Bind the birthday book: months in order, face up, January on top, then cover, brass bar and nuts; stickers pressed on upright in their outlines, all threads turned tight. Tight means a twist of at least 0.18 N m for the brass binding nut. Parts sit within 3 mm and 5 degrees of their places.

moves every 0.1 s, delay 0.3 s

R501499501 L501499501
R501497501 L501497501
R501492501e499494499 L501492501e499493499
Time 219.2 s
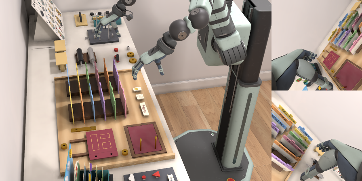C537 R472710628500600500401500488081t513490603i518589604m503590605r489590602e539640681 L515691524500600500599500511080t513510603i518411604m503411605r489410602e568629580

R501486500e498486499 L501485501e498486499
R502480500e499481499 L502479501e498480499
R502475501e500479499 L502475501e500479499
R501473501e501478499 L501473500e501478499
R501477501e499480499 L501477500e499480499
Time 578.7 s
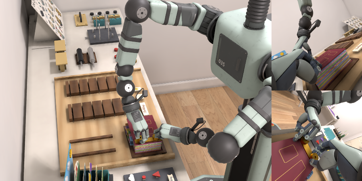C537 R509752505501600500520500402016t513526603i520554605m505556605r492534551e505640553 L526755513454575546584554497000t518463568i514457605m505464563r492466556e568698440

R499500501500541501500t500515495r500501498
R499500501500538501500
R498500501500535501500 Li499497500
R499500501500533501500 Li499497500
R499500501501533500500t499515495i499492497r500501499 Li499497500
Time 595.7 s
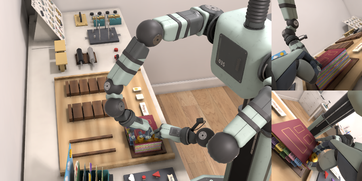C537 R508752506500600500598500521031t513517605i520561606m506562605r492534555e515651527 L526755513454575546584554497000t518463568i514457605m505464563r492466556e568698440

R501499501500504500500t500505500i500494500m500494500
R501500501499523500500t500504500i500495500m500497500
R501501501499542500500t500502500m500500499
R500501502500551500500t501513496i499494498m500493497r500500499
R500500502500552500500t504526490i498487495m500487494r500500497
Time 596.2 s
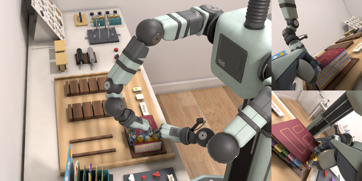C537 R508752505500600500600500498020t512522605i520554606m505556606r492534555e514650530 L526755513454575547584554497000t518463568i514457605m505464563r492466556e568698440

R500500500500552500500t504531486i498484494m499483493e487486535
R500499499499548500500t505528487i498486494m499482492
R499499499499530501500t507528487m499480492r500500498
R498499499500510501500t508527488i497489495m499481491r500500498 Li500498500
R498499499500502501500t509524490i497491497m498483494r500500498
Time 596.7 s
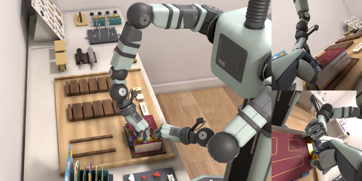C537 R509752506501600500564499423014t509527604i521550605m505557605r492534553e506643547 L526755513453575546584554497000t518463568i514457605m505464563r492466556e568697440

R498499499t509521492i498492497m497485494r500500498
Rt509518494i498493498m499487495r500500498
Rt506513496i499495498m499490496
Rt502504499i499498499m499497499r500500501
R498499499500497501500t499500500i499500500m499500500
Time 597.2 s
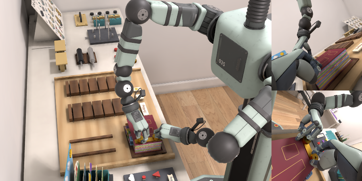C537 R509752506501600500556499417015t511526604i520551605m506557606r492534549e506642549 L526755513453575546584554497000t518463568i514458605m505464563r492466556e568697440

R498499499500478501500t499500500m500501500 Li499497500
R498498499500457501500t499500500i499500500 Li499497500
R499498499500448500500t499499500i500500499m500501500 Li499497500
R500499500500446500500t499498499i500501499m500503500 Li499497500
R500499500500446500500t500493499i500505499m500506499r500500501 Li499497500
R500499500500450500500t502493500i500506500m500504500r500500503 Li499497500
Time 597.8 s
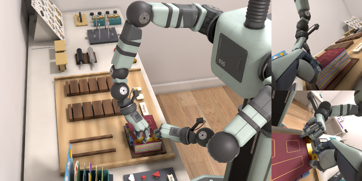C537 R508752506500600500589500455021t510523604i520555606m506559606r492534551e508645540 L526755513454575546584554497000t518463568i514458605m505464563r492466556e568697440

R501499500500469500500t502495501i500506500m500501500r500500504 Li499497500
R502500501500489501500t502499501i500502501m500498500 Li499497500
R501500502r500500502 Li499497500
Rt501501500i500499500 Li499497500
Rt501503500i500498500m500498500r500500501 Li499497500
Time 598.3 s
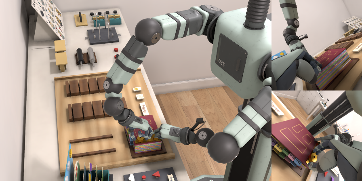C537 R508752505500600499598500521033t511517604i520562605m506562606r492534554e515651527 L526755513454575547584554497000t518463568i514458605m505464563r492466556e568697440

Rt501506500i500495500m500494500 Li499497500
Ri500495500 Li499497500
R501499501500501500500t500505500i500494500m500494500 Li499497500
R501499501500505500500t500505500i500495500m499499500 Li499497500
R501500501500522500500t501512496i499494498m499493497r500500499 Li499497500
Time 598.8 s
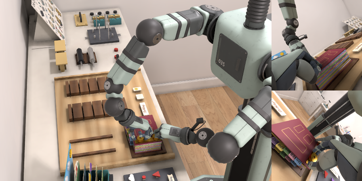C537 R508752506500600499598500521025t513521605i520558606m506558606r492534555e515651527 L526755513454575546584554497000t518463568i514458605m505464563r492466556e568697440

R501501501500541500500t503525490i498488496m499487494r500500497 Li499497500
R501501501500550500500t503525489i498489495m499486493 Li499497500
R501500500499552500500t505522492i499491497m499487495 Li499497500
R501500499499552500500t508525489i498490496m499484493r500500498 Li499497500
R500500499500549500500t509529486i498489495m499481491r500500498e490489531 Li499497500
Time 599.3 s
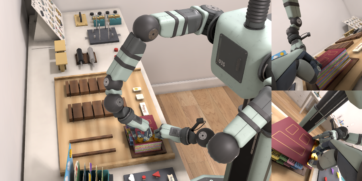C537 R508752506500600500598500479016t510526604i520552605m505556605r492534554e510647537 L526755513454575546584554497000t518463568i514457605m505464563r492466556e568697440

R499499499500530500500t510530486r500500498 Li499497500
R498499500500511501500t510528487i498489496m499482492r500500498
Rr500500498
Rt510526488i498489496m501482492r500500498
R499500500499503500500t509524489i498489496m502484493r500501498 Li499498500
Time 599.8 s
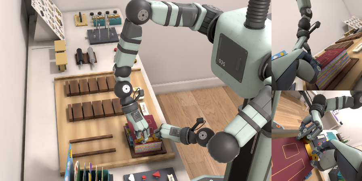C537 R509752506501600500557500418015t509526603i520551604m504557605r492534551e506642549 L526755513453575546584554497000t518463568i514457605m505464563r492466556e568697440

R500500500499522500500t508523490m502485493
R500500500500543501500t508522491i498489496
R500500500501553501500i497490496r500501499
R499500500500551501500t509521492m499485494
R498500500499532501500
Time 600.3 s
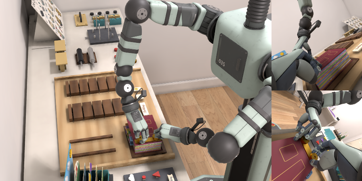C537 R509752505501600500526499404015t510526603i521552605m505557605r492535548e505640553 L526755513454575546584554497000t518463568i514458605m505464563r492466556e568697440

R496500500500512501500t513522491i497492497m499483493
Rt506523490i498491497m500480491
Rt504524489m499479491
Rt498518492i498491497m498479490
Rt496508497i499495498m499487495
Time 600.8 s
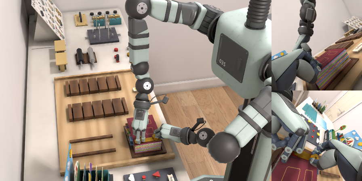C537 R510752505501600500478500402012t516529603i520549603m505557605r492536547e505640553 L526755513453575546584554497000t518463568i514457605m505464563r492466556e568697440

Rt498496502i500500499m503499500
R494500506500492501500t499494502i501501500m505504501
R495500506501472501500t498494502i500501500m502505501
R496500505501454501500t496493502m501504500
R497500505500446501500t495491503i500500499m502503500
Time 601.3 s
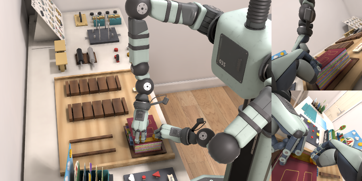C537 R510752504501600499482499402000t524540599i519549604m504554605r492536547e505639553 L526755513453575547584554497000t518463568i514457605m505464563r492466556e568697440

R497500505500445501500t495486504i500502499m502505500
R497500503500445501500t491478505i500507500m501505500r500499503
R497501501500444501500t488473506i500509501m499503500r500499504
R499501500500444500500t486475503i500508501m499500500r500500505
R500500500500445500500t493491501r500499505
